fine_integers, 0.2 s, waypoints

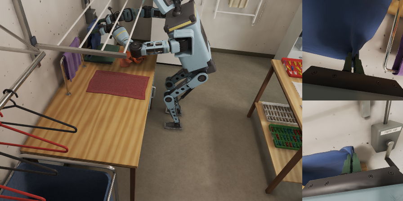R 794 -104 1035, 95 -1 -31, -2 -100 -2, 4. L 798 94 1033, 95 0 -31, 0 100 1, 7. Base. Camera 175 1843 1994, 4 -73 -69, -99 -11 6
79411,-10403,103547,-25385,359,-18460,384,79791,9389,103348,112,18824,88,681,0,0,0

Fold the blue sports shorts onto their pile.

74881,-10420,102082,-25724,173,-17926,0,75263,9443,101925,110,19115,64,0,49,-1,0
